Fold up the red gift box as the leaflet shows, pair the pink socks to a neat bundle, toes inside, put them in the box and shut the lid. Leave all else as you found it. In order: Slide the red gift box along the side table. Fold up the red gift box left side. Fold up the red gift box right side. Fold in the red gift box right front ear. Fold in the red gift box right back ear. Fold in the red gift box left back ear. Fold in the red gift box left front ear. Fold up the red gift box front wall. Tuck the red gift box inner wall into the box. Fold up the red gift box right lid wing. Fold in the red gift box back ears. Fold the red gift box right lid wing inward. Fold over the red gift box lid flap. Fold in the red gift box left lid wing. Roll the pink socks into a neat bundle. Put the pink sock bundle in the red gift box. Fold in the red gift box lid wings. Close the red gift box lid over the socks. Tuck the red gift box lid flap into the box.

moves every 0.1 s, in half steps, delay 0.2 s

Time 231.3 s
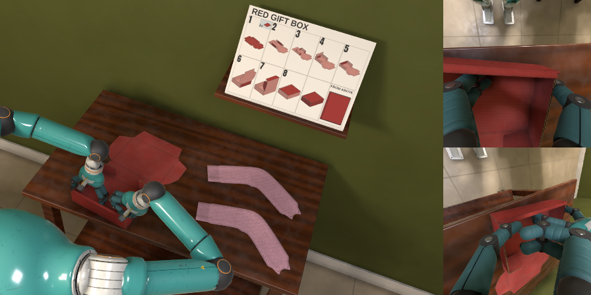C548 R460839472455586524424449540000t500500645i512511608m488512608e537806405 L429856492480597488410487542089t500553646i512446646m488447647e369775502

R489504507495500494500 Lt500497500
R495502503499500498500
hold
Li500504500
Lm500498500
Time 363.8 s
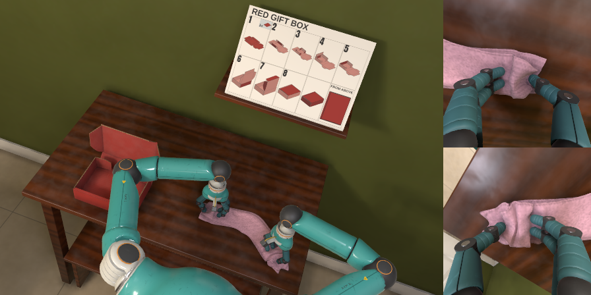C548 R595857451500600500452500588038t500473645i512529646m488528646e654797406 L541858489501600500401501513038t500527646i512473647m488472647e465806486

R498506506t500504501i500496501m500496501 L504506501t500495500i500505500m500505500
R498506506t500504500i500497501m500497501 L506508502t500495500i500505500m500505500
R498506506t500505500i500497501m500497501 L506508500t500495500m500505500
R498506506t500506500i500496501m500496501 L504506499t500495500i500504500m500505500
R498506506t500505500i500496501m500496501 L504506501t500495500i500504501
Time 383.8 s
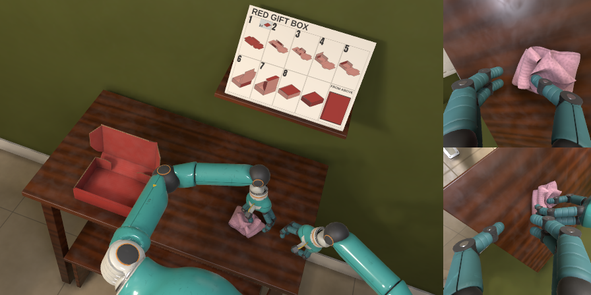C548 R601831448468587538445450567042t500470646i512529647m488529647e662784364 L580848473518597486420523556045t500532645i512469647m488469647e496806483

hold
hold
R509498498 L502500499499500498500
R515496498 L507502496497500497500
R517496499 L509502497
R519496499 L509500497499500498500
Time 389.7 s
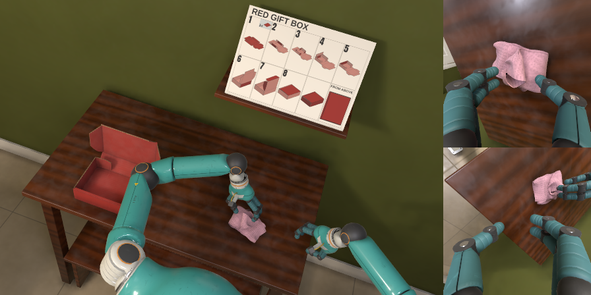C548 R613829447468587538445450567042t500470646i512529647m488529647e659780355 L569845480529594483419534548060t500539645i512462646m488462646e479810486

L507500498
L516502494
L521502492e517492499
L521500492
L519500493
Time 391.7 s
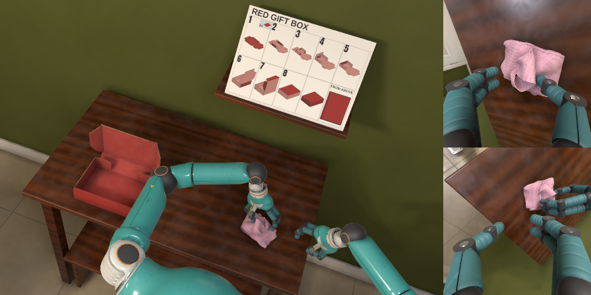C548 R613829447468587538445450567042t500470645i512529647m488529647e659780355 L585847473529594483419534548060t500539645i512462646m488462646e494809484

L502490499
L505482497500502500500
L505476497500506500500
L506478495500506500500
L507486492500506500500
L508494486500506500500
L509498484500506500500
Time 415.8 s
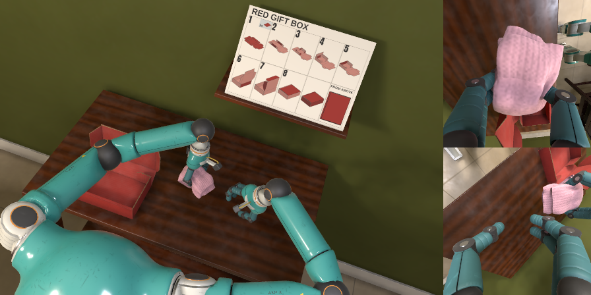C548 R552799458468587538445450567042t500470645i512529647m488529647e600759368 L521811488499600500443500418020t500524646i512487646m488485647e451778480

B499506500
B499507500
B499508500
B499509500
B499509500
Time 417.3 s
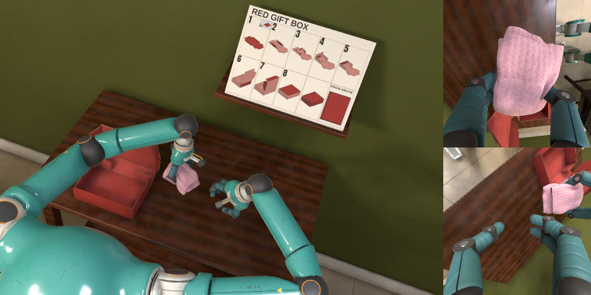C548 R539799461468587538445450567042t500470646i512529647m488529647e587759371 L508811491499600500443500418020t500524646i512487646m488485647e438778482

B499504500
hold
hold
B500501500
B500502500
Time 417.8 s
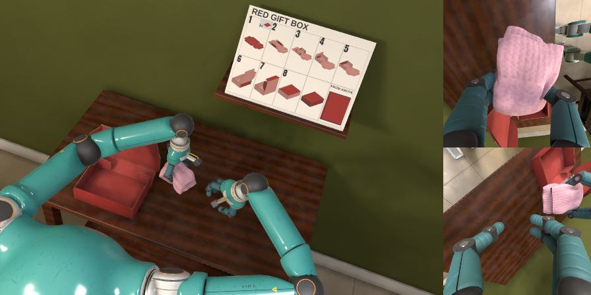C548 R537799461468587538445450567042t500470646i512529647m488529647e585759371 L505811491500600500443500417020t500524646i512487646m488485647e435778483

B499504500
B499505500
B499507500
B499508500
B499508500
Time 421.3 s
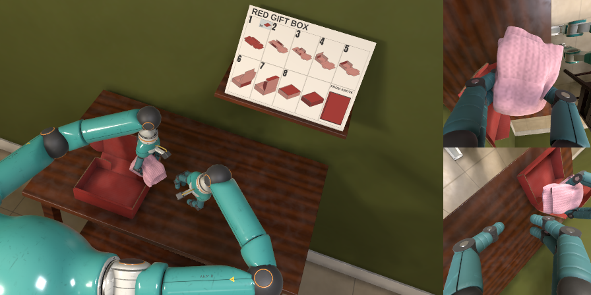C548 R512799466468587538445450567042t500470646i512529647m488529647e560759376 L480811496499600500443500417020t500524646i512487646m488485647e410778487

B499507500
B499505500
B500504500
B500503500
hold
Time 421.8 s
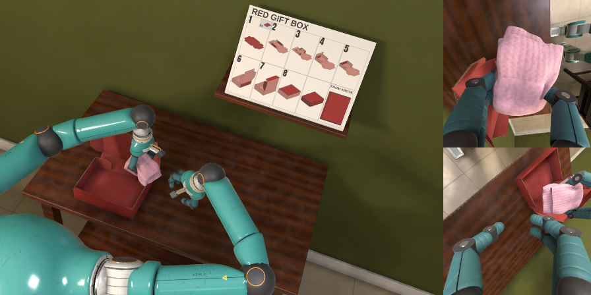C548 R508799467468587538445450567042t500470645i512529647m488529647e555759376 L476811497499600500443500417020t500524646i512487646m488485647e406778488

B500501500
B500502500
B499504500
B499506500
B499508500
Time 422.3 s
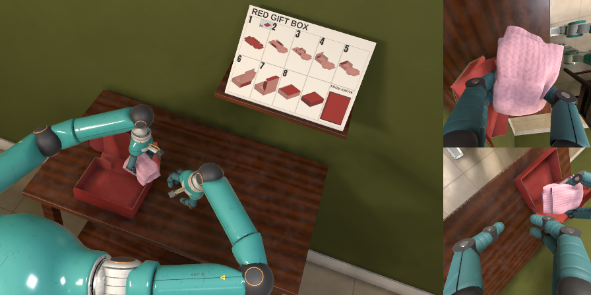C548 R507799467468587538445450567042t500470646i512529647m488529647e554759377 L475811497499600500443500417020t500524646i512487646m488485647e405778488

B499509500
B499509500
B498510500
B498510500
B499509500
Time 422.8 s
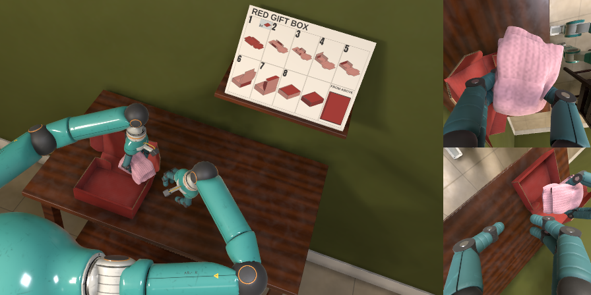C548 R503799468468587538445450567042t500470646i512529647m488529647e550759378 L471811498499600500443500417020t500524646i512487646m488485647e401778489

B499508500
B499508500
B499506500
B499504500
B500503500
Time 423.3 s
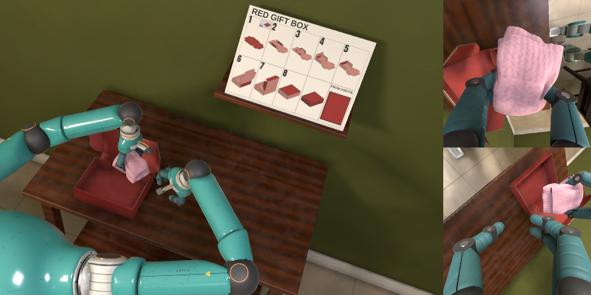C548 R498799469468587538445450567042t500470645i512529647m488529647e545759378 L466811499499600500443500418020t500524646i512487646m488485647e396778490

hold
hold
hold
hold
L498500499500508500500
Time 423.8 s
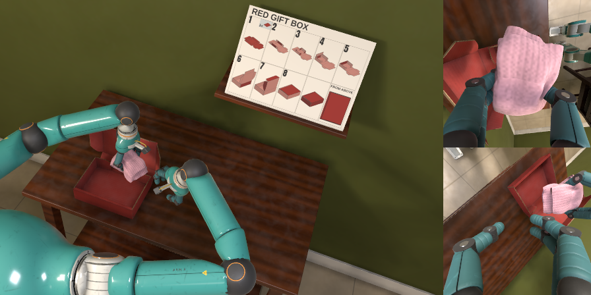C548 R496799469468587538445450567042t500470645i512529647m488529647e544759379 L465811499499600500443500417020t500524646i512487646m488485647e395778490

L498500501500516500500e492490506
L495500503500526500500e487480509
L494498505500532500500e485476508
L493498504498536499500e485476508
L493502502498536499500e484478510
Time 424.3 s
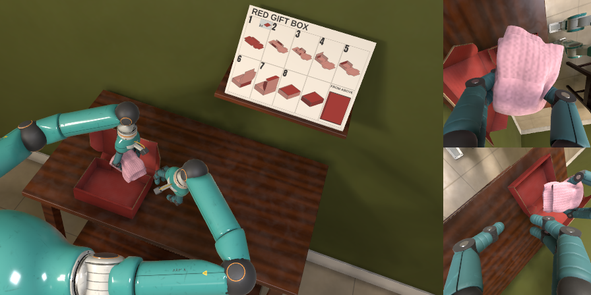C548 R496799469468587538445450567042t500470646i512529647m488529647e544759379 L464811499499600500435500424020t500524646i512487646m488485647e393776491

L493500502500536500500e485476508
L493500504500536500500e488476507
L495498503500536500500e488476505
L493502502498536499500
L493500502498536499500
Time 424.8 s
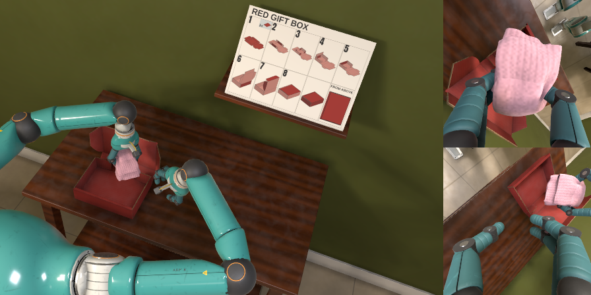C548 R496799469468587538445450567042t500470646i512529647m488529647e544759379 L462811500500600500412500453020t500524646i512487646m488485647e389768494

L493500504500536500500
L493500504499536502500
L493502504499536502500
L493502502500536500500
L493500502500536500500
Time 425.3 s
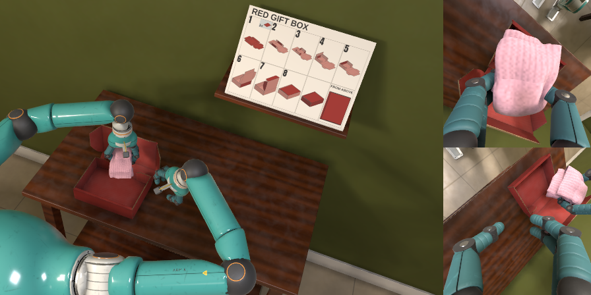C548 R496799469468587538445450567042t500470646i512529647m488529647e544759379 L460812501500600500402500482020t500524646i512487646m488485647e387768494

L495500503500536500500
L494500505499536502500
L493502504499536502500
L493500504500536500500
L493500502500536500500e493494504
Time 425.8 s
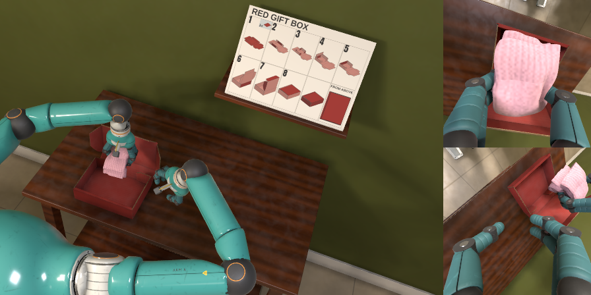C548 R496799469468587538445450567042t500470645i512529647m488529647e544759379 L459812502499600500401499516020t500524646i512487646m488485647e386769495

L493500502500536500500
L493500502498536499500
L493500502498536499500
L493502504500536500500
L493502504499536502500
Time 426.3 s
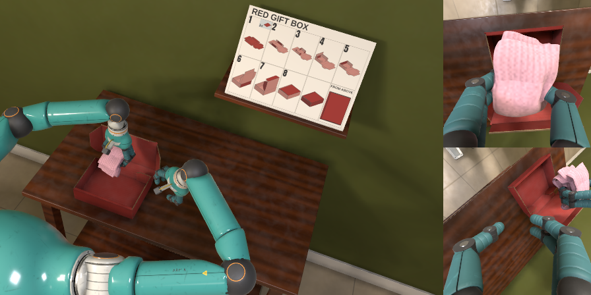C548 R496799469468587538445450567042t500470646i512529647m488529647e544759379 L457812503500600500414500551020t500524646i512487646m488485647e383769496

L495500503499536502500
L495500503500536500500
L493500502500536500500
L493500502500536500500
L493500502500536500500
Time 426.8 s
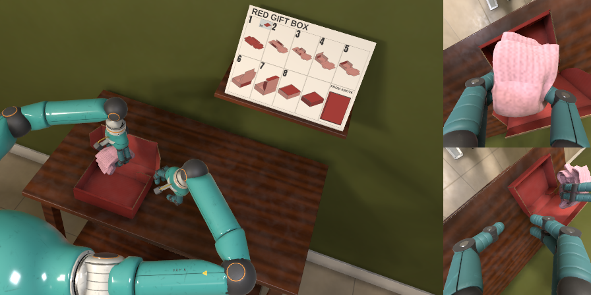C548 R496799469468587538445450567042t500470646i512529647m488529647e544759379 L455812503500600500434500575020t500524646i512487646m488485647e382769497

L493502504500536500500
L493502504499536502500
L493500502499536502500
L493500502500536500500e489494503
L493500502498536499500
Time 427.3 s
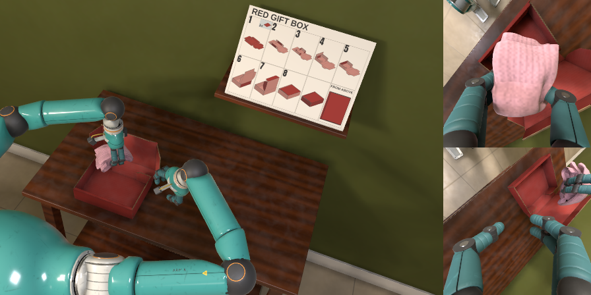C548 R496799469468587538445450567042t500470646i512529647m488529647e544759379 L453813504499600500466499594020t500524646i512487646m488485647e380769498

L493500504498536499500
L493502504500536500500
L495502503500534500500
L495500503499536502500
L493500504499536502500
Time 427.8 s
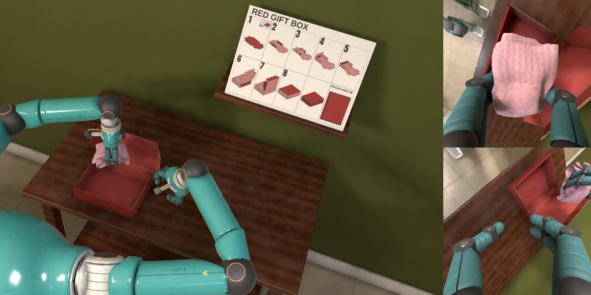C548 R496799469468587538445450567042t500470645i512529647m488529647e544759379 L451813505500600500496500600020t500524646i512487646m488485647e377769498

L493500504500534500500
L495500503500528500500
L496500501500522500500
hold
hold
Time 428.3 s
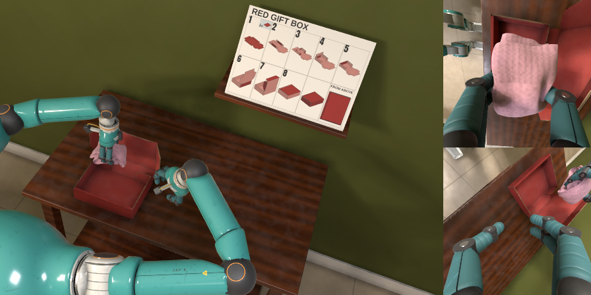C548 R496799469468587538445450567042t500470645i512529647m488529647e544759379 L450813506500600500527500596020t500524646i512487646m488485647e376769499

L502500501500500500500
hold
L500500500
hold
hold
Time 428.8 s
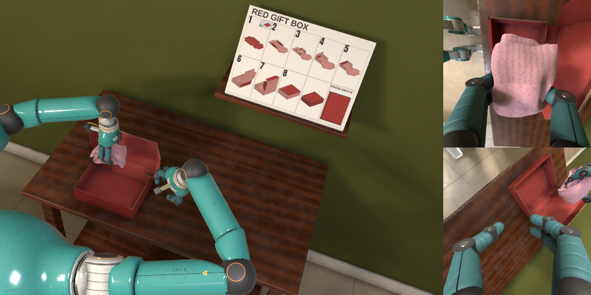C548 R496799469468587538445450567042t500470646i512529647m488529647e544759379 L449813506500600500532500595020t500524646i512487646m488485647e376769499

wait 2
R500508500 L500508500
R500524500498500501500e503528505 L500524500498500499500e505538506
R499540502e504546507 L500542500498500501500e507568511
R501552502e505550506 L501554498e509582513
R502548501e502542499 L502548501e507574511
R501542498e501534498 L500542500e505564510
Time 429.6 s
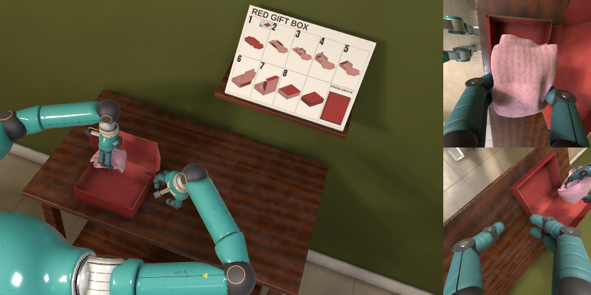C548 R496806469467587537446451568042t500470646i512529647m488529647e545764380 L449820506499600499531502595020t500524646i512487646m488485647e376777500

R501540498e499528498 L498542499e503560509
R500538500e497522495 L500538500e504554507
R500534500e494512494 L500534500e505548506
R500532500e490498493 L502530501e505546506
R500534500e482482490 L500534500e505548506
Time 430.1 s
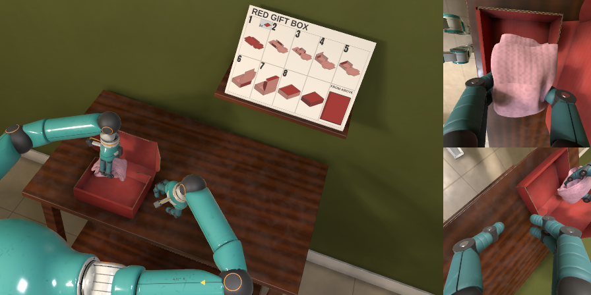C548 R497817469467587537446451568042t500470645i512529647m488529647e545773379 L449832506499600499531501595020t500524646i512487646m488485647e378795502

R500538500e480480492 L501536498e505552506
R500538500502500499500e483496493 L500538500e505554506
R499532502e489512495 L500534500502500501500e505550506
R498520499e493516496 L500520500e505538504
Re497510497 Le504518501
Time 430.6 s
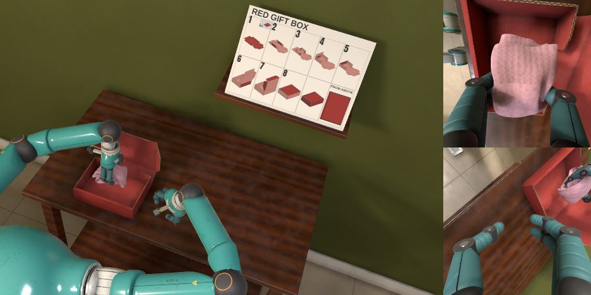C548 R496827469468587538445450567042t500470646i512529647m488529647e541772377 L449842506499600499532501595020t500524646i512487646m488485647e379809504

hold
hold
hold
hold
hold
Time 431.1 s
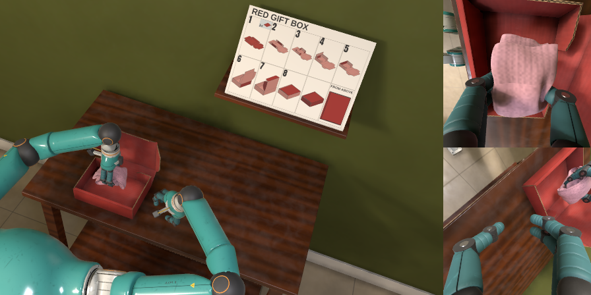C548 R496829469468587538445450567042t500470645i512529647m488529647e540774376 L449843506499600500532500595020t500524646i512487646m488485647e380813504

L502506501
L504512501501500498500e498498501
L506520502e493496502
L507524504e493496502
L507526504e498498501
L508526502
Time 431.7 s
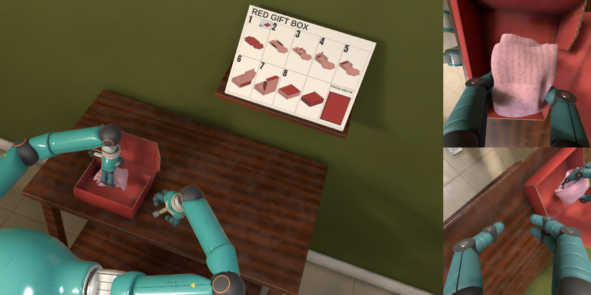C548 R496829469468587538445450567042t500470645i512529647m488529647e540774376 L450845506500600500532500595020t500524646i512487646m488485647e379813505

L510528503e500500500
L510528503e500496500
L507526504e502496501
L508526502
L506522502e500498500
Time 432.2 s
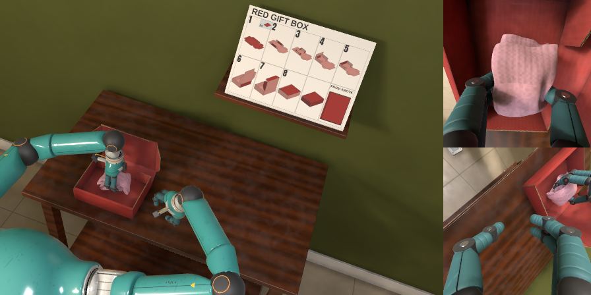C548 R496829469468587538445450567042t500470646i512529647m488529647e540774376 L452852507500600500532500595020t500524646i512487646m488485647e379813505

L506514502e498490501
L502506501
L500504500
hold
hold
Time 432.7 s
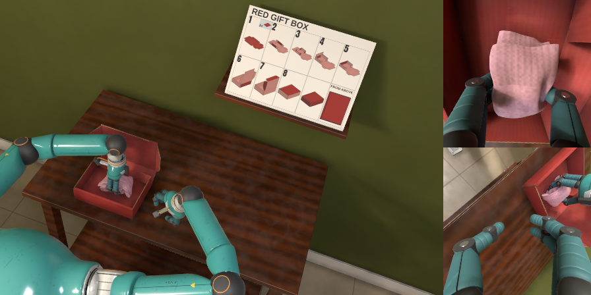C548 R496829469468587538445450567042t500470645i512529647m488529647e540774376 L454857507500600500532500595020t500524646i512487646m488485647e379812505

Li500500501
Lt500509501i500488503m500490502
Lt500526502i500467503m500469503
Lt500535500i500454500m500460501
Lt500534498i500458497m500460497
L500504500t500527495i500465494m500467494
Lt500511498m500476494
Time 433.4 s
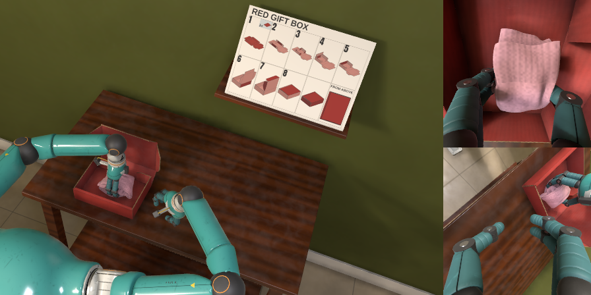C548 R496829469468587538445450567042t500470646i512529647m488529647e540774376 L454857507500600500532500595064t500544648i512464650m488463650e379812505

Lt500501500i500496499m500492498
Li500505501m500503501
Li500507502m500508502
hold
hold
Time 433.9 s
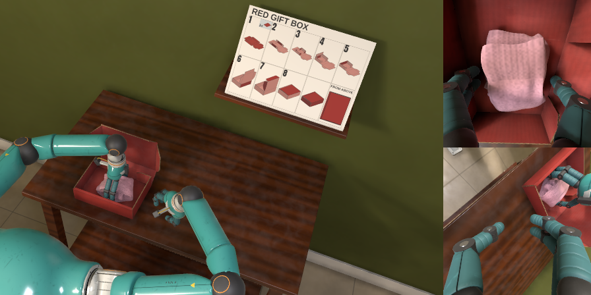C548 R496829469468587538445450567042t500470645i512529647m488529647e540774376 L454857507500600500532500595115t500564645i512434645m488431645e379812505

hold
hold
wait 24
L500486500499500498500
L500472500499500496500
L498454501498500493500e490472505
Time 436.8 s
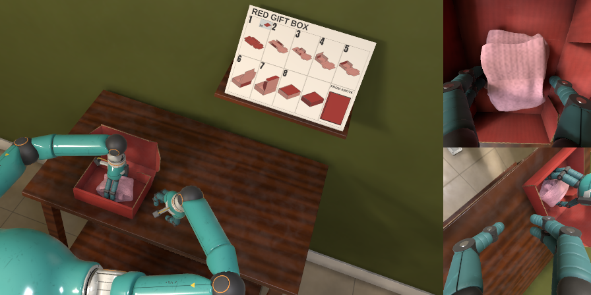C548 R496829469468587538445450567042t500470645i512529647m488529647e540774376 L454857507500600500532500595109t500563645i512438646m488437646e379812505

L496444501497500491500e485456508
L493438502495502488500e472458508
L487440502494502484500e462474509
L475444505494502479500
L462452507494504477500
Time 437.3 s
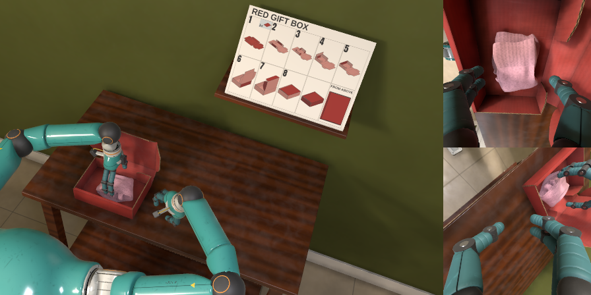C548 R496829469468587538445450567042t500470645i512529647m488529647e540774376 L453843508509600497532500595109t500563645i512438646m488438646e375804506

L453460511492504477500
L448464512492504477500
L446472513495510475500
L441478516498514472500
L440482517499516470500
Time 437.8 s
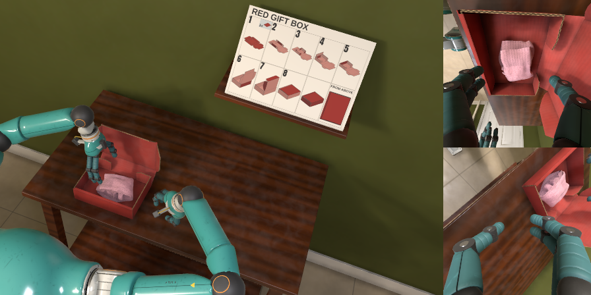C548 R496829469468587538445450567042t500470646i512529647m488529647e540774376 L442831510530595491535498594109t500563645i512438646m488438646e357804509

L440486519499518470500
L440490519498516472500e421536478
L440494519499514475500
L452498515500512479500
L467500511500510485500
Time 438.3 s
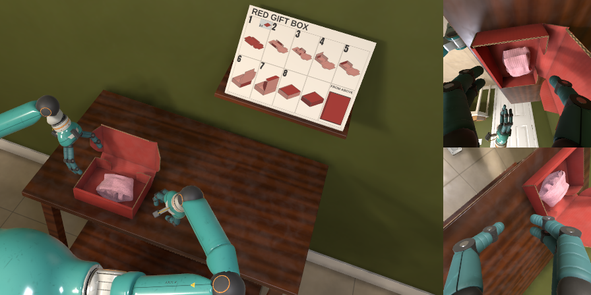C548 R496829469468587538445450567042t500470646i512529647m488529647e540774376 L427827515552584484546488588109t500563645i512438646m488438646e334811505

L483500507
hold
L500500500498500499500
hold
hold
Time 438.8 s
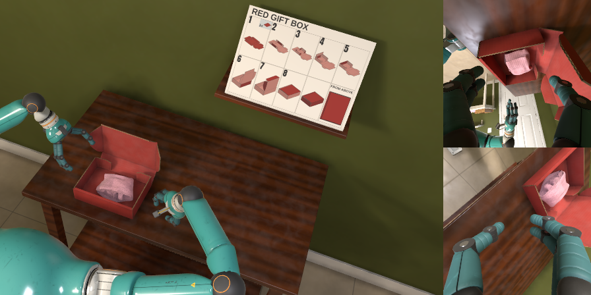C548 R496829469468587538445450567042t500470645i512529647m488529647e540774376 L420826518559579481550483585109t500563645i512438646m488438646e325815502

R500500500499504504500t500496500i500504500m500504500 L496500501496494501500t500497500i500505500m500506500
R502500501496508507500t500487500i500513500m500513500 L489498501487488500500t500489500i500513500m500513500
R502500501493512508500t500481500i500519500m500519500 L481498501482480499500m500513500
R499500502490516512500 L474498503477476499500t500491500i500506500m500506500
R499500502490518514500 L472498502473474500500t500500501
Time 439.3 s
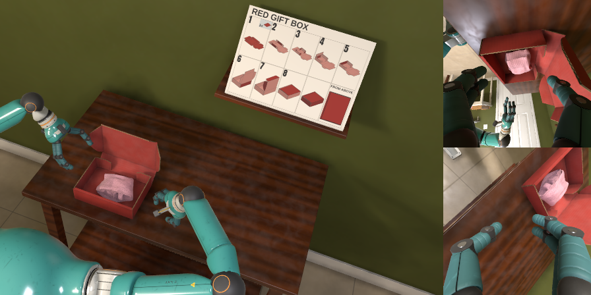C548 R497829469466586537451450571063t500459646i512539647m488539647e540774377 L418826518561577479542491590090t500555645i512448646m488448646e322815501

R502500501492518514500 L476498503471472500500t500497501i500507500m500508500
R502500501492518512500 L479496502473472498500t500503500i500502500m500502500
R501500502490518512500 L479498502473472498500t500497499
R501500504490518514500 L480498502473474498500t500497499
R503502503490518514500 L482500503473474500500e473492486
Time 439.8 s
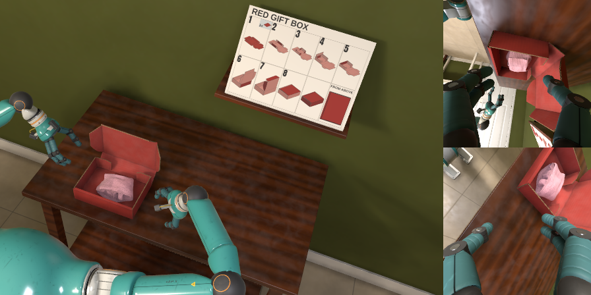C548 R496829469462585536468451581080t500451646i512548647m488548647e540774377 L412825518566571477521512597083t500553646i512453646m488453646e316816498

R501500502492518514500 L485500502472474502500
R501500502492518514500 L489500501472474502500
R503500505490518514500 L491500503472476502500
R503500505490518514500 L491502503472476504500
R501500504490518512500 L491500503469476505500
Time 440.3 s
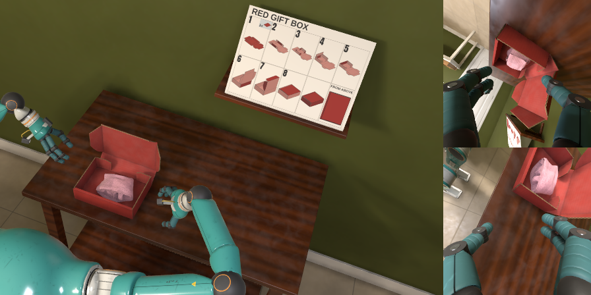C548 R497829470457583535491457590080t500451646i512548647m488548647e541776378 L408825519571566475495540592081t500550645i512451646m488452646e309814494

R501500502490518512500 L491500502469478505500
R503502505492518514500 L493500502471478506500
R503502505492518514500 L493500502472478504500
R503500505490518514500 L493500502470478503500
R502498507490518514500 L493502502469476505500
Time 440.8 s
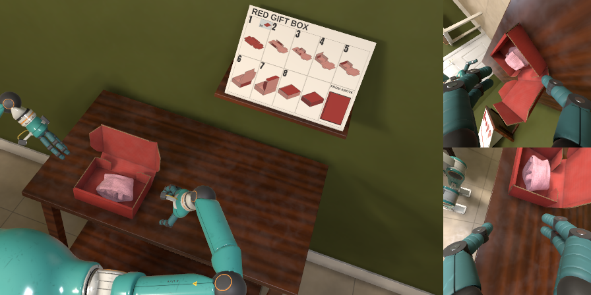C548 R497829471453581536510464593080t500450646i512548647m488548647e541776378 L406825520573563473476561576081t500550645i512451646m488452646e308814493

R502500507492518512500 L493502502469476505500e488488492
R503502505492518512500 L493500502471478506500
R501500504490518514500 L493498502471478506500
R502500507490518514500 L496500501472476504500
R502502507492518514500 L496502501470476503500
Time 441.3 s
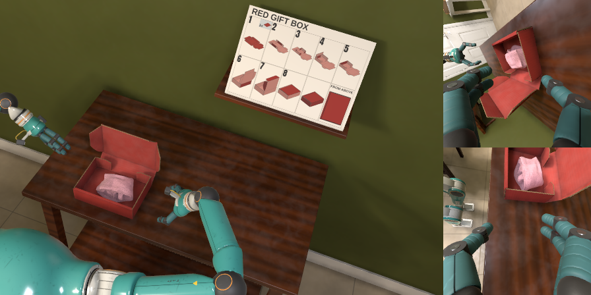C548 R498829473449578537529475592080t500450646i512548647m488548647e541777378 L404825520576558471459577549081t500550645i512451646m488452646e305812491

R502500507492518514500 L496502501469478505500
R502500507490518512500 L495502503469478505500
R502500507490518514500 L498500501471478506500
R502500507492518514500 L498500501469478505500
R504502507492518512500 L498500501469478505500e492488493
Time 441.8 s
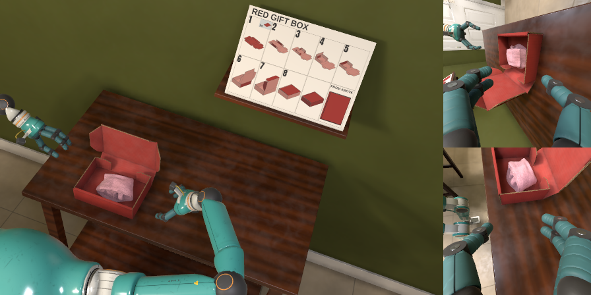C548 R498829475446575539547488587080t500451646i512548647m488548647e542778379 L403825521579554472448584515081t500550645i512451646m488452646e302811489

R504502507490516512500 L498502501469480505500
R502500507490516514500 L498500501469482505500
R502500507492518514500 L497502503467482507500
R502500509492518514500 L497502503467482507500
R502500509490518514500 L498502506467482505500
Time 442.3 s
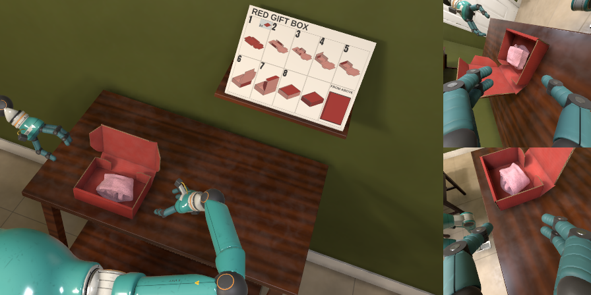C548 R499829477443571542561502579080t500450646i512548647m488548647e542779379 L403825521581551471443580481081t500550645i512451646m488452646e301809488

R504502507490518512500 L500504506467484505500
R504502507492518512500 L501506504467484507500
R502500509492516514500 L501504504467482507500e500494500
R502500509488512517500 L500504506467482505500
R503502509490508518500 L500506506469484505500
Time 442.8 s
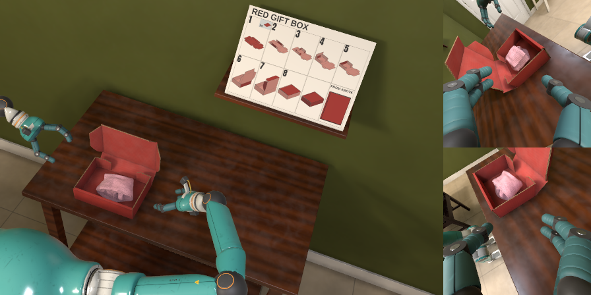C548 R500829479442567546572517567080t500450646i512548647m488548647e542779379 L403826522583546469444565448081t500550645i512451646m488452646e301809488

R502502507494504513500 L499504504480490504500
L500500500
hold
R500500500
R501500502500500500500 L500500500498500499500
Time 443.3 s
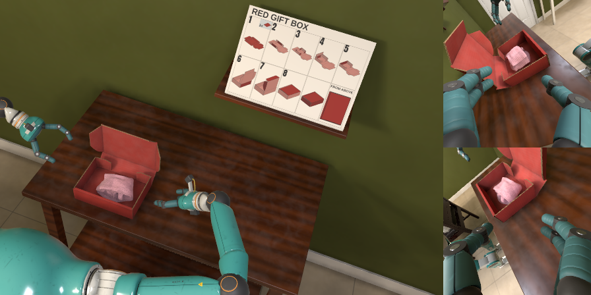C548 R500829481437564545573529562080t500450646i512548647m488548647e545785380 L403827523584544469448552432081t500550645i512451646m488452646e301808488

R502502507495502509500 L499502502487492502500
R500502513491506516500 L500506506474486505500
R501506517488506519500 L502506507467484507500
R502506520487506521500 L502506507467482507500
R502506520487506521500 L502506507467482507500e499512498
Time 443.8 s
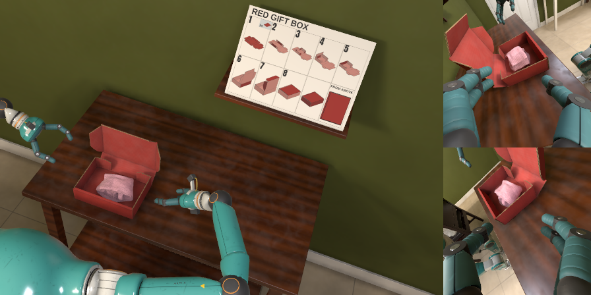C548 R500829482434561544572537559080t500450646i512548647m488548647e546790382 L403828524585542469451541423081t500550645i512451646m488452646e301809488

R502506520490506520500 L502506507467482507500
R502504521490508520500 L502506507467482507500e501524498
R500506521487508521500 L503504505467484507500e504528501
R500506521488506519500 L503506505465486506500
R502508521490506520500 L504506507465488506500e509520505
